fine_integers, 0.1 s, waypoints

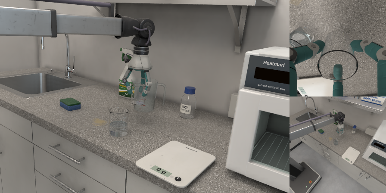R 353 808 147, 0 0 -100, 65 76 0, 49, tips 0 -32 146, 28 16 146, -28 17 146. Camera 951 24 420, -56 78 -29, 80 60 7
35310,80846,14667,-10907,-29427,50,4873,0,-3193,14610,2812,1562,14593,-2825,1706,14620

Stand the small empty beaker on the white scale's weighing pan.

42180,77342,14662,-11822,-29157,33,3374,0,-2007,14231,1268,604,13991,-1160,720,13962
